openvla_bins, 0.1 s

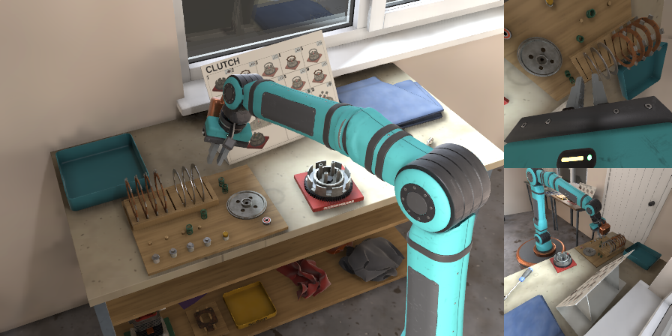R -94 -23 1467, -35 68 65, -92 -13 -36, 16. Camera 1103, -2 -76 -65

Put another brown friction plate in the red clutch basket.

105 129 126 127 131 112 37
